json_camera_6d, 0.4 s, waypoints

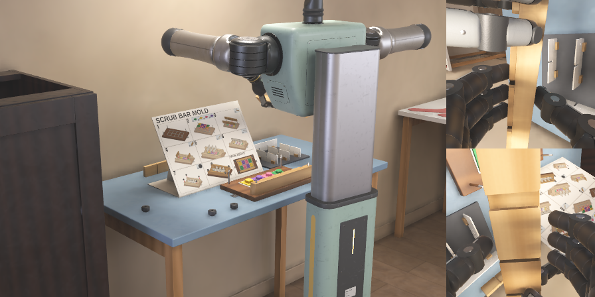R 276 -167 2479, -63 76 -14, -58 -58 -57, 55, tips 0 -38 144, 23 35 146, 0 35 146, -23 35 147. L 217 -189 2539, 60 57 56, -60 78 -16, 18, tips 0 19 145, 23 -17 146, 0 -17 146, -23 -17 147. Base. Camera 1638, -1 -96 -28
{"right": {"position": [0.276, -0.167, 2.479], "rotation": [0.511, 0.278, -0.813, -0.584, -0.583, -0.566], "gripper": 0.055, "thumb": [0.000, -0.038, 0.144], "index": [0.023, 0.035, 0.146], "middle": [0.000, 0.035, 0.146], "ring": [-0.023, 0.035, 0.147]}, "left": {"position": [0.217, -0.189, 2.539], "rotation": [0.533, 0.245, -0.810, -0.601, 0.784, -0.158], "gripper": 0.018, "thumb": [0.000, 0.019, 0.145], "index": [0.023, -0.017, 0.146], "middle": [0.000, -0.017, 0.146], "ring": [-0.023, -0.017, 0.147]}, "base": [0.000, 0.000, 0.000]}

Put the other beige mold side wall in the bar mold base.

{"right": {"position": [0.326, -0.227, 2.489], "rotation": [0.511, 0.278, -0.814, -0.584, -0.583, -0.565], "gripper": 0.056, "thumb": [0.000, -0.038, 0.145], "index": [0.023, 0.036, 0.146], "middle": [0.000, 0.036, 0.147], "ring": [-0.023, 0.035, 0.147]}, "left": {"position": [0.217, -0.190, 2.539], "rotation": [0.533, 0.245, -0.810, -0.600, 0.784, -0.158], "gripper": 0.003, "thumb": [0.000, -0.003, 0.135], "index": [0.023, -0.005, 0.142], "middle": [0.000, -0.005, 0.142], "ring": [-0.023, -0.003, 0.141]}, "base": [0.000, 0.000, 0.000]}
